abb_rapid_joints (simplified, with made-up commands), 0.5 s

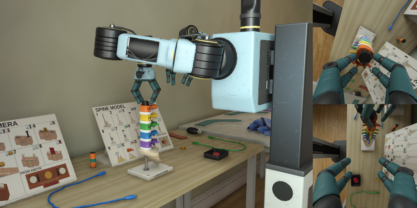R joints 86 47 -65 111 -75 94 -115, 424 -104 371, -1 34 -94, 100 2 0, 61, tips 19 -39 131, 19 38 131, -19 38 131, -19 -39 131. L joints 102 32 -93 102 -80 87 96, 456 64 306, 3 -7 -100, 90 45 0, 34, tips 19 25 131, 19 -25 131, -19 -25 131, -19 25 131. Torso joints 719. Base. Camera -386 934 466, 66 -73 -15, -74 -67 -1
T_ROB_R: MoveAbsJ [86.0,47.5,-64.8,111.4,-75.4,93.6,-114.9], v10, fine, tool0;
T_ROB_R: g_MoveTo 61.1;
T_ROB_R: Set_thumb [18.6,-38.8,131.2];
T_ROB_R: Set_index [18.6,38.5,131.0];
T_ROB_R: Set_middle [-18.6,38.5,130.9];
T_ROB_R: Set_ring [-18.6,-38.7,130.8];
T_ROB_L: MoveAbsJ [101.5,31.7,-92.7,101.5,-80.2,86.6,96.2], v10, fine, tool0;
T_ROB_L: g_MoveTo 34.1;
T_ROB_L: Set_thumb [18.8,25.1,131.2];
T_ROB_L: Set_index [18.6,-25.3,131.3];
T_ROB_L: Set_middle [-18.6,-25.0,131.3];
T_ROB_L: Set_ring [-18.6,25.0,131.3];
Set_torso [718.6];
Set_base [0.0,0.0,0.0];

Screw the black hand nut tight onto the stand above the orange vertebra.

T_ROB_R: MoveAbsJ [86.1,47.5,-64.8,111.3,-75.3,93.6,-114.9], v10, fine, tool0;
T_ROB_R: g_MoveTo 61.4;
T_ROB_R: Set_thumb [18.6,-39.2,131.1];
T_ROB_R: Set_index [18.6,38.6,130.8];
T_ROB_R: Set_middle [-18.6,38.1,131.2];
T_ROB_R: Set_ring [-18.6,-38.5,130.7];
T_ROB_L: MoveAbsJ [105.7,31.3,-97.4,101.7,-81.7,87.0,164.7], v40, fine, tool0;
T_ROB_L: g_MoveTo 24.1;
T_ROB_L: Set_thumb [18.8,20.1,131.2];
T_ROB_L: Set_index [18.6,-19.3,131.3];
T_ROB_L: Set_middle [-18.6,-19.0,131.3];
T_ROB_L: Set_ring [-18.6,20.0,131.3];
Set_base [-0.2,-0.1,0.0];
